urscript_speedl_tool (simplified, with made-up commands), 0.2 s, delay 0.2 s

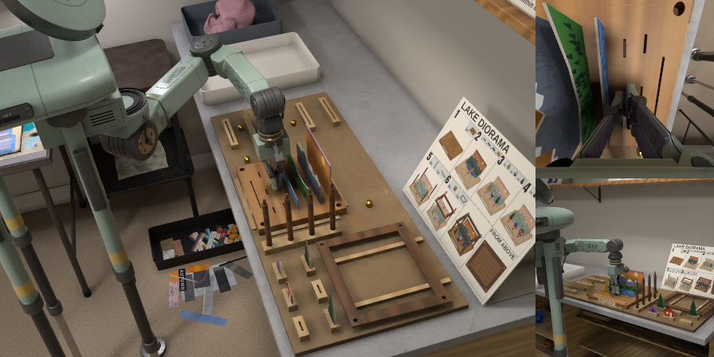R -71 1056 1286, 1 100 0, -97 1 -26, 2. Base. Camera 1126, -6 63 77, 100 9 0

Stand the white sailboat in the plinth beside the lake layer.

speedl(in_tool([-0.002, 0.001, 0.028, 0.00, 0.00, 0.00]), a=5)
rq_move(255)
set_base([0.000, 0.000, 0.00])
